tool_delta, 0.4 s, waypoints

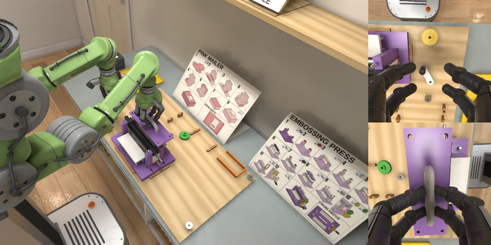R -72 680 619, 3 100 1, -78 3 -62, 6, tips 18 -11 145, 18 12 146, -18 12 146, -18 -11 145. L -245 723 752, 0 100 0, -63 0 78, 41, tips 19 29 147, 18 -28 146, -18 -28 146, -18 28 146. Base. Camera 895, 7 74 67, 100 -9 0

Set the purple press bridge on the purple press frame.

R484534514496499499494t500530480i500455466m500455466r500544467 L500500500501500501501t500500500i500500500m500500500r500500500 B500500500
